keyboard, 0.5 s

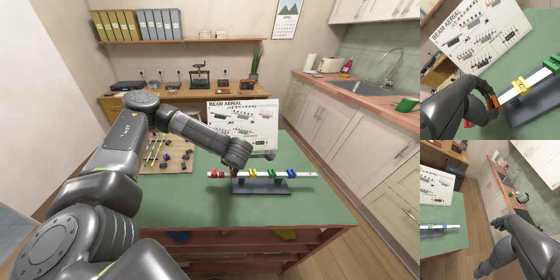R 373 35 177, 0 100 0, 62 0 79, 96, tips 15 -12 123, 21 106 124, 4 106 125, -13 107 122, -28 104 102. L 90 462 388, 1 100 -1, -3 -1 -100, 23, tips 16 -27 124, 24 -65 125, 7 -65 125, -10 -43 56, -22 -42 51. Base. Head 38 36. Camera 554, -1 61 79, 100 2 0

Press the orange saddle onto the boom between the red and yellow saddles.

R> a1 r1 s2 L> a1 f9 s1 x16 thumb 0 -1 0
